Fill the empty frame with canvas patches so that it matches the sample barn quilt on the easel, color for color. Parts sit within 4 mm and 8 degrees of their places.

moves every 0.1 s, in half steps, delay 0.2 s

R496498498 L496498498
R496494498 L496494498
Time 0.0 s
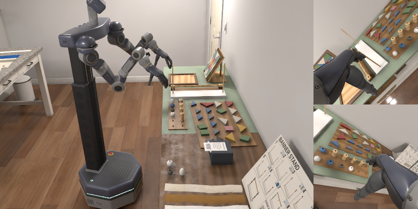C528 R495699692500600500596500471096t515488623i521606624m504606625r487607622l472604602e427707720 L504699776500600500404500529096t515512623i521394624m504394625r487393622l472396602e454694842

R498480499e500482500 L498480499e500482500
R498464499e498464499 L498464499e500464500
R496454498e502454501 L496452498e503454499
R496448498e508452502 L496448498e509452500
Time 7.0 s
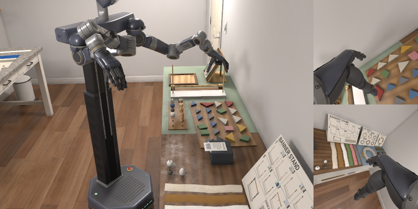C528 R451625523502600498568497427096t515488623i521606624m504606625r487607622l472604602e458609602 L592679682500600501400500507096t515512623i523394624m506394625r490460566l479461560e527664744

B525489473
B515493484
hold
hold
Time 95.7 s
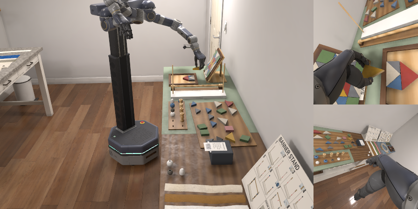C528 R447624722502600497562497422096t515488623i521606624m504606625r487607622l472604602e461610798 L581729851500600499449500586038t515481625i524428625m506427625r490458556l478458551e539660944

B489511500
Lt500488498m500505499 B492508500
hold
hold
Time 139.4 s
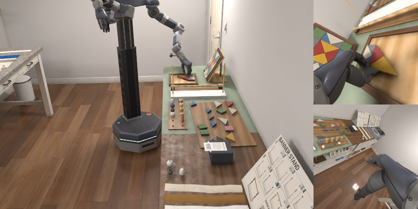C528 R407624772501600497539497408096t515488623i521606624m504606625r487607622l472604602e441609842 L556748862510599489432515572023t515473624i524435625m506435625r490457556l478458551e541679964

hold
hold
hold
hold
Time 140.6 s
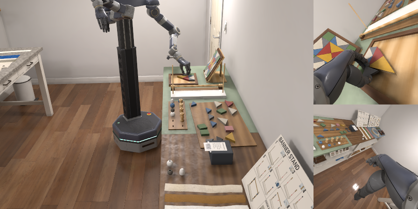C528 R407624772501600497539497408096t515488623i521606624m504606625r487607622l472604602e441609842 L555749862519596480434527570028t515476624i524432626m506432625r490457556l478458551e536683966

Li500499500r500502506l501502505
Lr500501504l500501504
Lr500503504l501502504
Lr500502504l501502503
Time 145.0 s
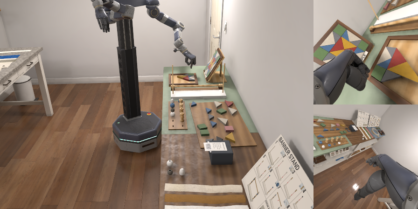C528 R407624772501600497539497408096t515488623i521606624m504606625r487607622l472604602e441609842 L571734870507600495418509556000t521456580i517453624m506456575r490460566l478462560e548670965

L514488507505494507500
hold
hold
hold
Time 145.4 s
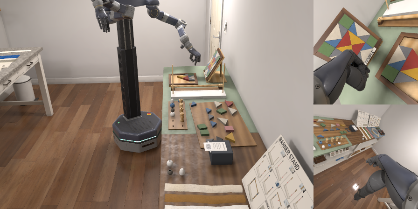C528 R407624772501600497539497408096t515488623i521606624m504606625r487607622l472604602e441609842 L576731872500600500414500551000t521456580i517453624m506456575r490460566l478462560e551665964

B501500500
B503498500
B506496500
B509495500
B512493500
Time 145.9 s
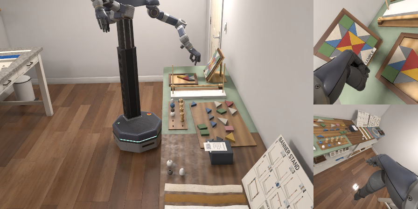C528 R407624771501600497539496408096t515488623i521606624m504606625r487607622l472604602e441609840 L576731871500600500414500551000t521456580i517453624m506456575r490460566l478462560e551666962

B515491500
B518489500
B521487500
B523486500
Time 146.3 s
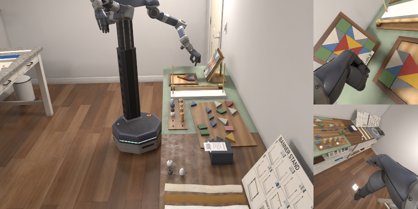C528 R407624764501600497539497408096t515488623i521606624m504606625r487607622l472604602e441610832 L576731864500600500414500551000t521456580i517453624m506456575r490460566l478462560e551666955

B526484500
B529483500
B532481500
B534479500
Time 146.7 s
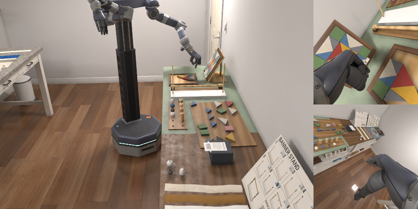C528 R406624752501600497539496408096t515488623i521606624m504606625r487607622l472604602e440610819 L575731851500600500414500551000t521456580i517453624m506456575r490460566l478462560e550666941

B537478500
B539477500
B541475500
B543474501
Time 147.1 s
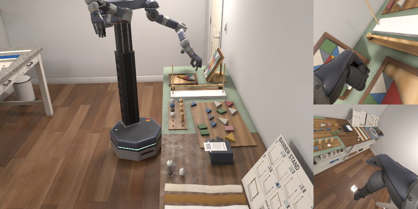C528 R405624733501600497539497408096t515488623i521606624m504606625r487607622l472604602e439610800 L575731833500600500414500551000t521456580i517453624m506456575r490460566l478462560e549666922

B545473500
B547472500
B548471500
B550470500
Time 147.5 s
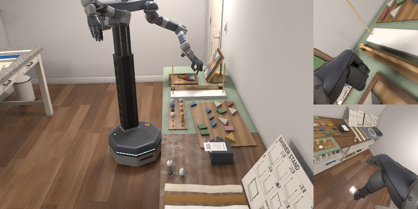C528 R404624710501600497539497408096t515488623i521606624m504606625r487607622l472604602e438610777 L573731810500600500414500551000t521456580i517453624m506456575r490460566l478462560e548666899

B552469500
B553468500
B554468500
B555467500
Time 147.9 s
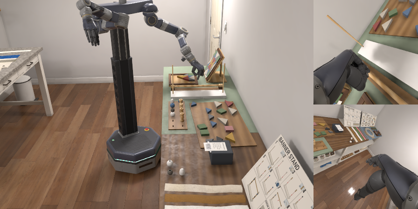C528 R403624684501600497539497408096t515488623i521606624m504606625r487607622l472604602e437610750 L572731784500600500414500550000t521456580i517453624m506456575r490460566l478462560e547666872

B555467500
B556466501
B557466501
B557466500
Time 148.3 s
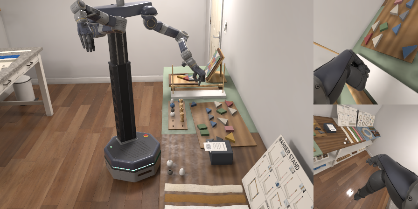C528 R402624655501600497539497408096t515488623i521606624m504606625r487607622l472604602e436610721 L571731755500600500414500550000t521456580i517453624m506456575r490460566l478462560e545666843

B557466499
B557465500
B557465500
B557466500
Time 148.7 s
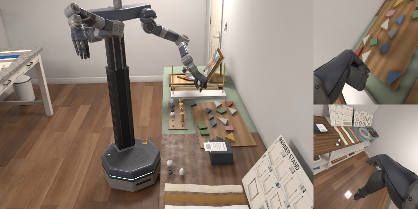C528 R401624625501600497539497408096t515488623i521606624m504606625r487607622l472604602e434609691 L570731725500600500414500550000t521456580i517453624m506456575r490460566l478462560e544666813

B556467500
B555467500
B555467500
B554468501
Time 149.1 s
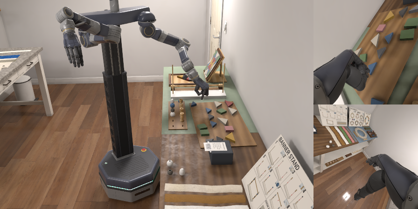C528 R399624595501600497539497408096t515488623i521606624m504606625r487607622l472604602e433609661 L568731695500600500414500550000t521456580i517453624m506456575r490460566l478462560e542666784

B552468501
B551469500
B550470500
B549471500
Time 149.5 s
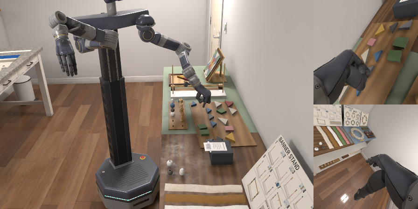C528 R398624567501600497540497408096t515488623i521606624m504606625r487607622l472604602e432609634 L567731668500600500414500550000t521456580i517453624m506456575r490460566l478462560e541666757

B547472500
B544473500
B542474500
B541476500
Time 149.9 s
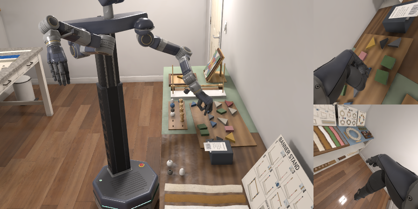C528 R397624542501600497539497408096t515488623i521606624m504606625r487607622l472604602e431609609 L566731643500600500414500550000t521456580i517453624m506456575r490460566l478462560e540666732

B539477500
B536478500
B533480500
B531481500
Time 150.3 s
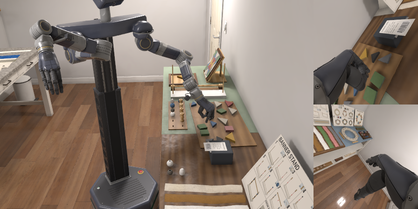C528 R396624521501600497539497408096t515488623i521606624m504606625r487607622l472604602e430609589 L565731622500600500414500550000t521456580i517453624m506456575r490460566l478462560e539666712

B529483500
B526485500
B523486500
B520487500
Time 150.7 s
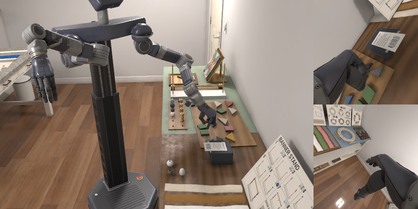C528 R395624505501600497540497408096t515488623i521606624m504606625r487607622l472604602e429609574 L564731606500600500414500550000t521456580i517453624m506456575r490460566l478462560e539666697

B517490500
B515492500
B512493500
B508495500
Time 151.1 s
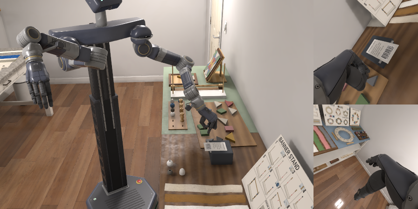C528 R395624495501600497540497408096t515488623i521606624m504606625r487607622l472604602e429609564 L564731596500600500414500550000t521456580i517453624m506456575r490460566l478462560e538666687

B505497500
hold
hold
hold
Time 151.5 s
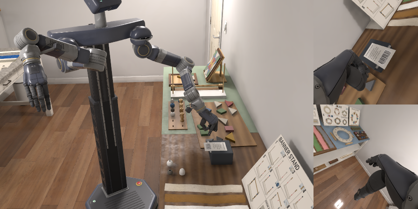C528 R395624491501600497540497408096t515488623i521606624m504606625r487607622l472604602e429609561 L564731592500600500414500550000t521456580i517453624m506456575r490460566l478462560e538666684

hold
hold
hold
hold
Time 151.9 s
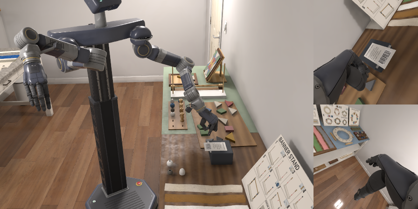C528 R395624492501600497540496408096t515488623i521606624m504606625r487607622l472604602e429609562 L564731593500600500414500550000t521456580i517453624m506456575r490460566l478462560e538666684

hold
hold
L521504524500488500500
L545510548500476500500
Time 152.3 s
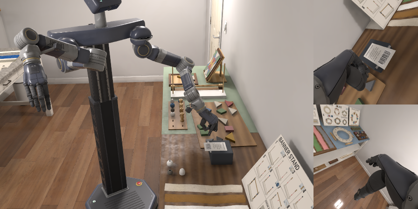C528 R395624492501600497540497408096t515488623i521606624m504606625r487607622l472604602e429609562 L564731592500600500414500550000t521456580i517453624m506456575r490460566l478462560e538666684

L566514569500468500500e489504526
L577516582500460500500e489502526
L583518588500456500500e490504520
L584518586500458500500e492506512
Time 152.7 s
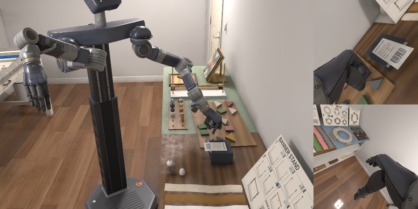C528 R395624492501600497540497408096t515488623i521606624m504606625r487607622l472604602e429609562 L575734604500600500405500532000t521456580i517453624m506456575r490460566l478462560e535667690

L584520586501458498500e495506504
L576528579501458498500e499506493
L550540555500468500500
L521548524500478500500
